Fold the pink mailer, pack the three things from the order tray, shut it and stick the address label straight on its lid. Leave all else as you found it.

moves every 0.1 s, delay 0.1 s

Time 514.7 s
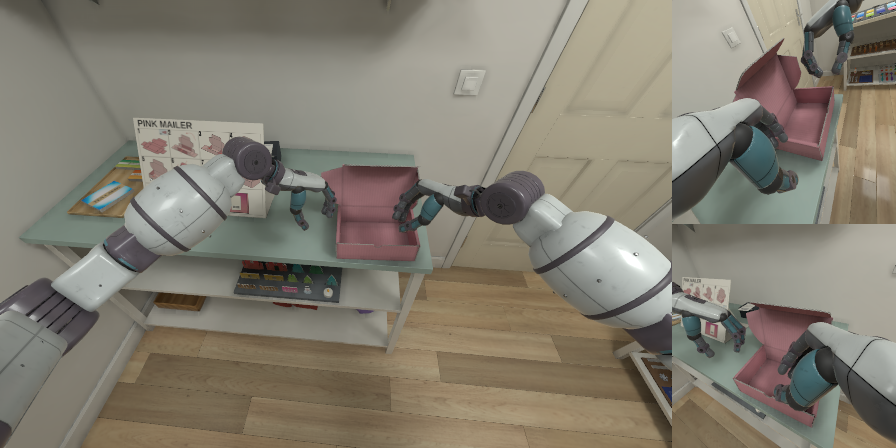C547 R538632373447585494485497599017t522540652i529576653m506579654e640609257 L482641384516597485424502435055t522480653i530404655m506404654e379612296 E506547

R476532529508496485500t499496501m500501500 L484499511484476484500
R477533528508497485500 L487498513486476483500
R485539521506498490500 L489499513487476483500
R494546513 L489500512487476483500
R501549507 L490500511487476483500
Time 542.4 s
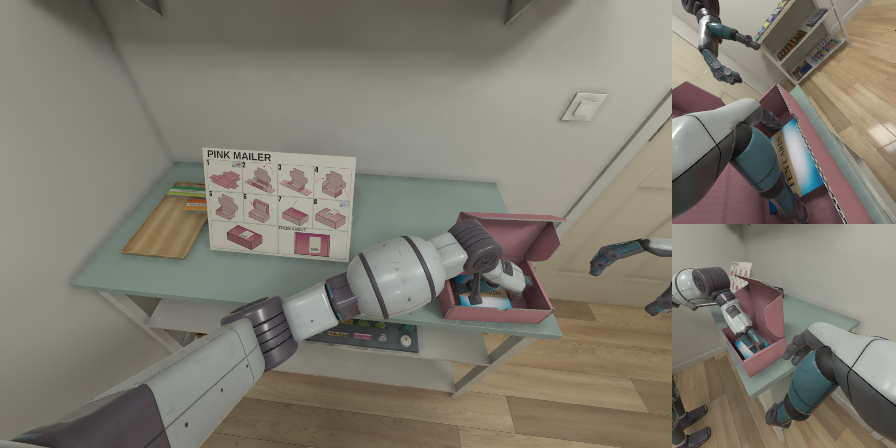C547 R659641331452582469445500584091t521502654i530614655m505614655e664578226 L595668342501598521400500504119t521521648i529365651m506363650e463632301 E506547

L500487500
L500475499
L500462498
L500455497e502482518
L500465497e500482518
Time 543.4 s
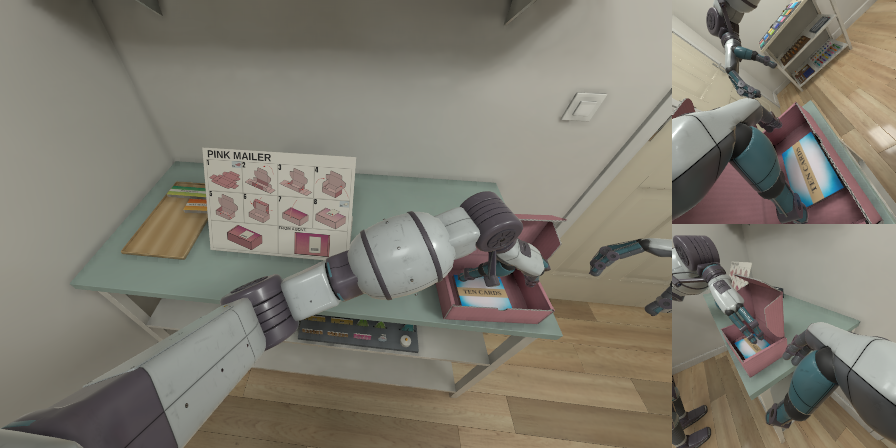C547 R659641331452582468445500584091t521502654i530614655m505614655e664578226 L595649341501598521400500504119t521521648i529365651m506363650e463625308 E506547

L470483455t500491504i500513503m500507504
L455489472t500490504i500514502m500510503
L442496488t500489503m500511502
L436499497t500491501i500506500m500511500
L433500500t500494500i500508500m500510500
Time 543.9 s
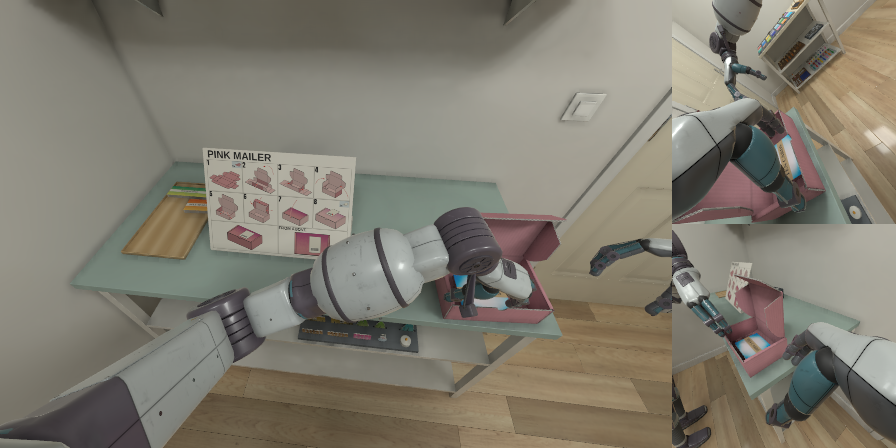C547 R659641331452582469445500584091t521502654i530614655m505614655e664578226 L574643325502598522400501504109t521508653i530381654m506375654e447631304 E506547

L433500500t500495499i500510500m500510500
L433500502499498501500t500494500i500511500m500510501
L433500505499496501500t500491500i500506500m500511500
L433500509498493500500t500490500i500506500m500511500
L434501511498490500500t500489500m500505500
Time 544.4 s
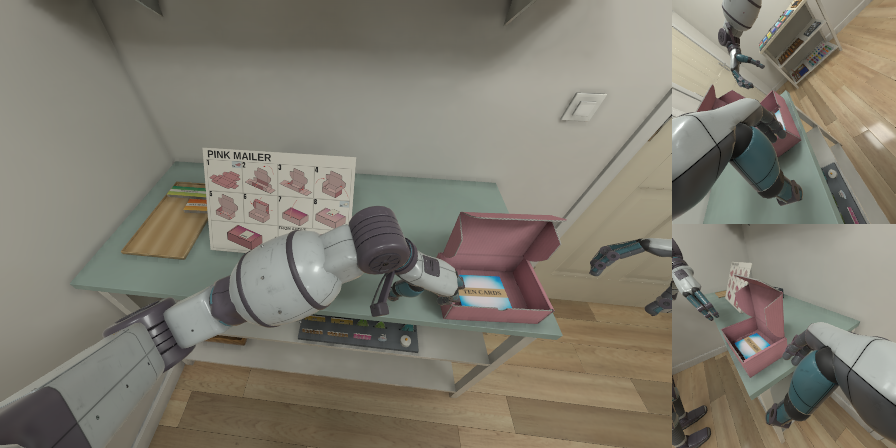C547 R659641331452582469445500584091t521502654i530614655m505614655e664578226 L540642326501598521400501500083t521497653i530394654m506392654e415631298 E506547

L434501513498489500500t500495500m500503500
L434501513498489500500t500495500
L434500513498489499500i500503500m500502500
L435500512499488499500t500499500i500500501m500501500
L435500513499488500500t500499500i500499500
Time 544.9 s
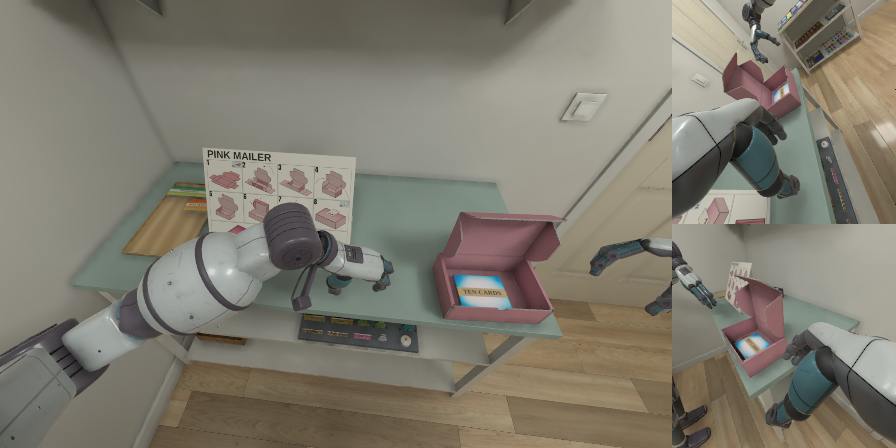C547 R659641331452582469445500584091t521502654i530614655m505614655e664578226 L506642332500598518402503481069t521487653i530399654m506397654e383625284 E506547

L435501513499489500500
L435501514498489499500
L435501513498489499500
L435500513499488500500
L435500512499488500500
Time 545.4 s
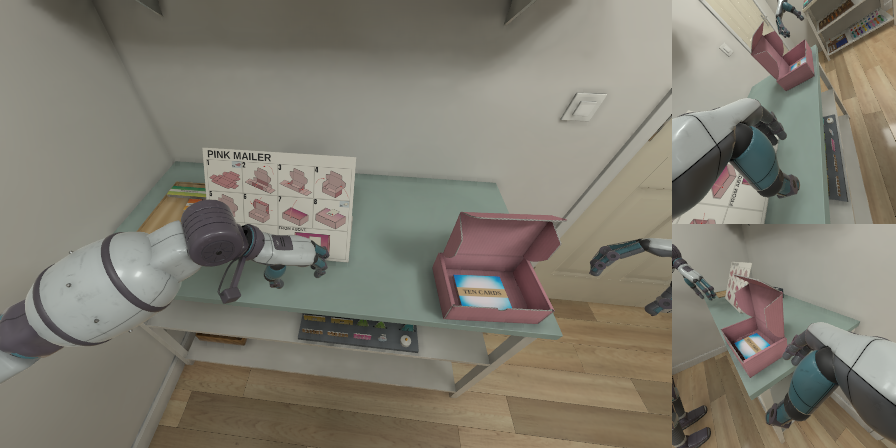C547 R659641331452582469445500584091t521502654i530614655m505614655e664578226 L472642338498599515408504461069t521487653i530397654m506397654e356610266 E506547

L435500513499489499500
L435501513499489499500
L435501513498489499500
L435500513498489499500
L435500513499489500500
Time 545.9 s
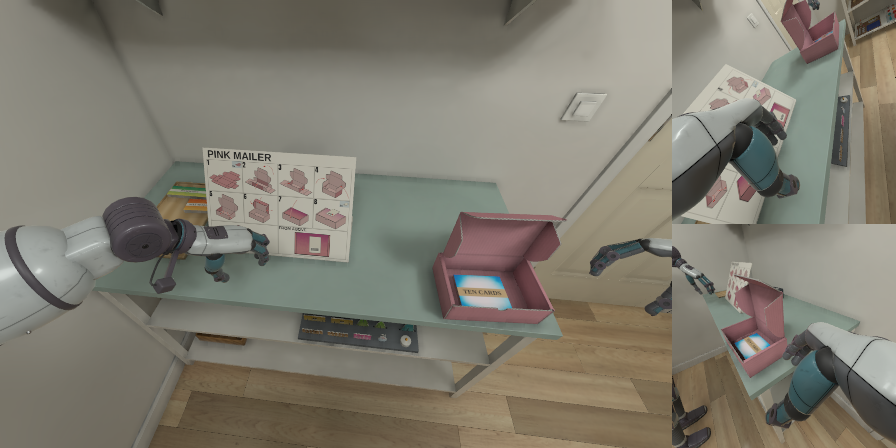C547 R659641331452582469445500584091t521502654i530614655m505614655e664578226 L439643344497599512418504443069t521487653i530397654m506397654e336585250 E506547

L435500513499488500500
L435500513499488499500
L436500515499489499500
L438502522499489499500
L441504530498489499500
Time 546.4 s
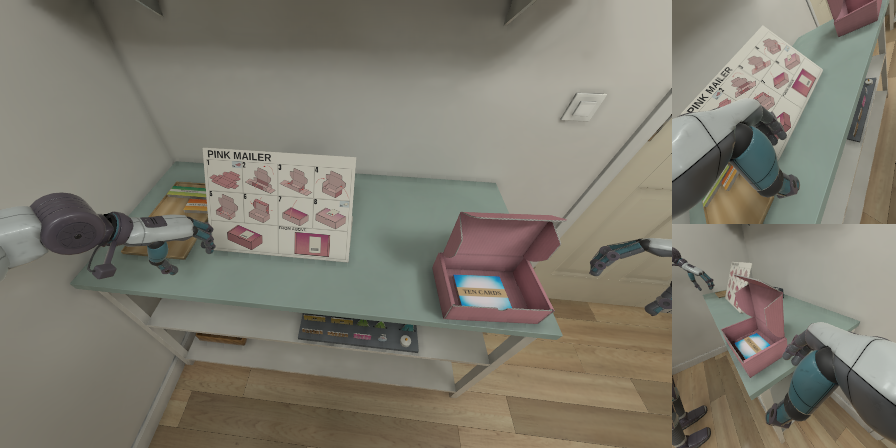C547 R659641331452582469445500584091t521502654i530614655m505614655e664578227 L405642352497600509431504428069t521487653i530397654m506397654e327553242 E506547

L443505534498488499500
L444505535499488500500
L448504537499489500500
L455503540499489500500
L471502548499489500500e514557519
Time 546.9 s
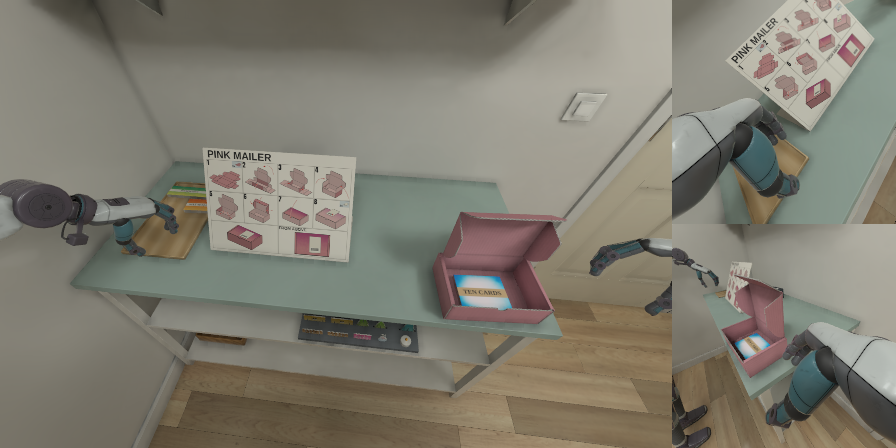C547 R659641331452582469445500584091t521502654i530614655m505614655e664578227 L377645369498600505447504415069t521487653i530397654m506397654e327556243 E506547

L486502555499489500500
L495502561499489500500
L496502565499489501500
L496500567500489501500
L495499568500488501500
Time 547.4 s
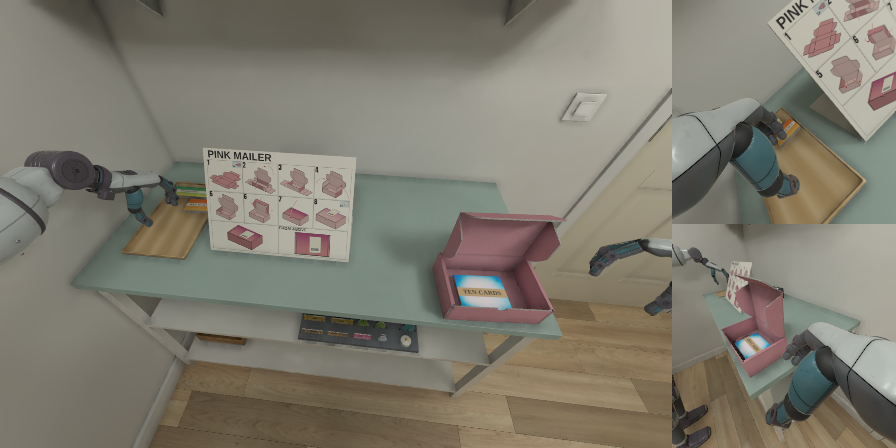C547 R659641331452582468445500583091t521502654i530614655m505614655e664578227 L369646399499600502465502407069t521487653i530397654m506397654e339585259 E506547

L495500567500488500500
L496500568500489500500
L496500568500489501500
L496500567499488501500
L498518549500491502500
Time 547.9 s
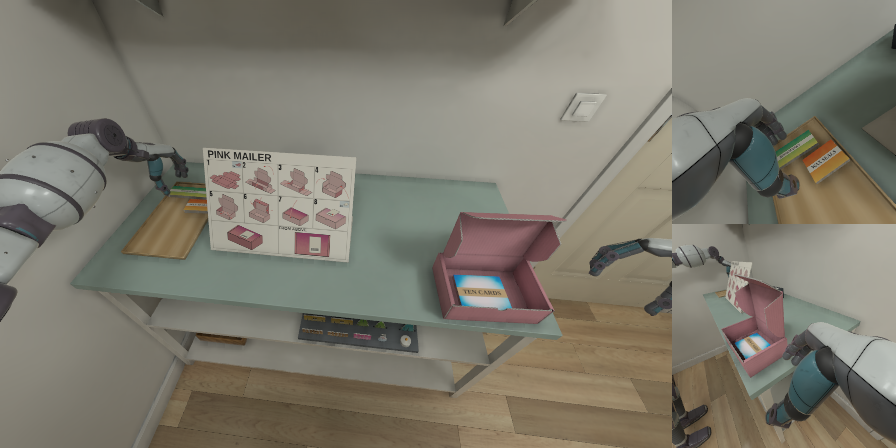C547 R659641331452582468445500583091t521502654i530614655m505614655e664578227 L365647433502600500484500401069t521487653i530397654m506397654e361594292 E506547

L501542523
L501545504
L500522500
hold
hold
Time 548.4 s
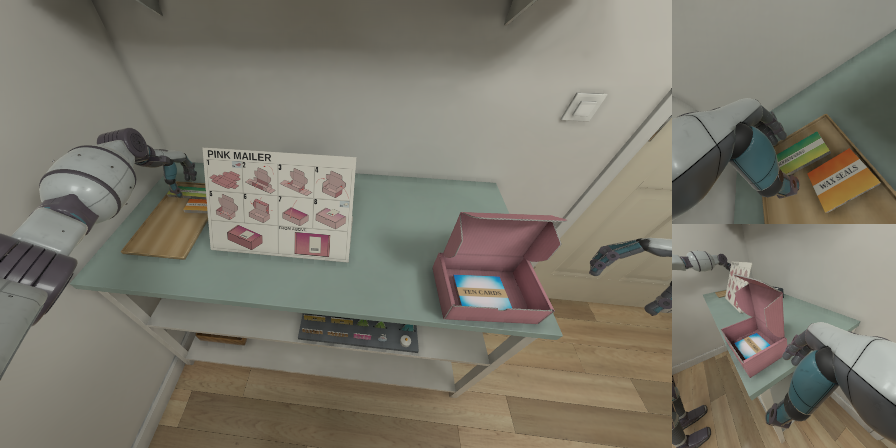C547 R659641331452582469445500584091t521502654i530614655m505614655e664578227 L364660442500600500490500401069t521487653i530397654m506397654e376595305 E506547

hold
hold
hold
L500500500
hold
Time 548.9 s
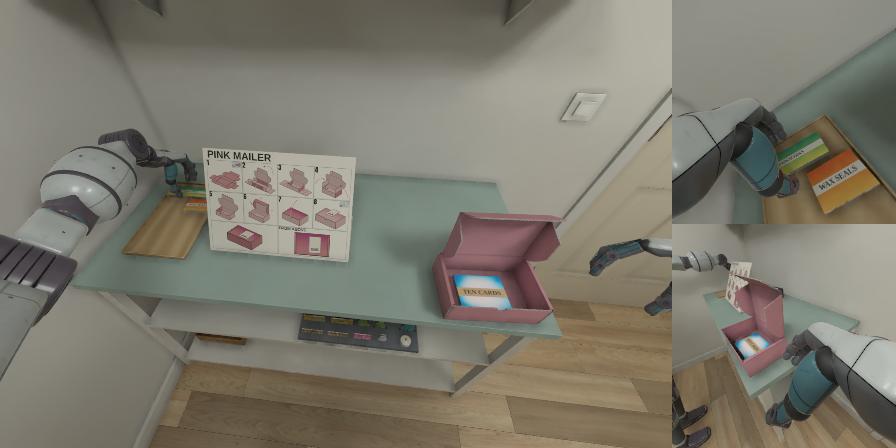C547 R659641331452582468445500584091t521502654i530614655m505614655e664578227 L364660442500600500490500401069t521487653i530397654m506397654e376595305 E506547

hold
hold
L500514503t500497500i500503500m500502500
L499527504500501500500i500502500m500501500
L500530503t500489500i500507500m500503500e513502510
L500520502t500498500i500502500e507501506
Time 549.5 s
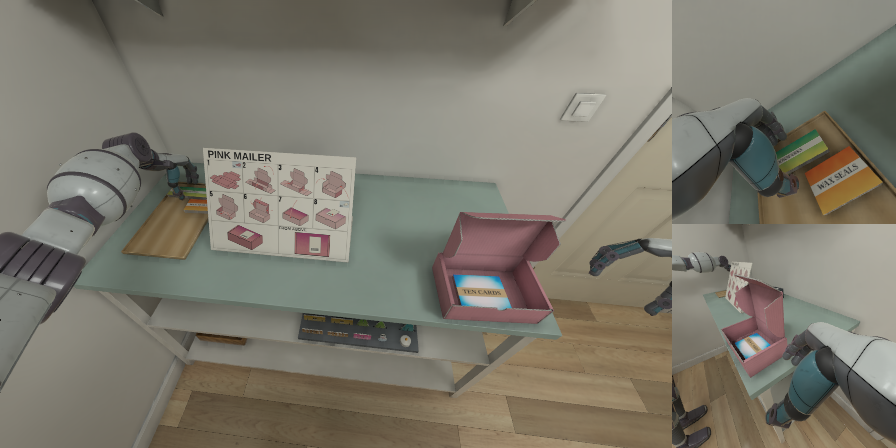C547 R659641332452582469445500584091t521502654i530614655m505614655e664578227 L365665443500600500489500401066t522485653i530399654m506398654e379596308 E506547

L500511500t500495500i500503500e503501502
L500511499500500500500t499500500i500499500m500501500e502504500
Lm500502500
hold
Lt500499500i501501500
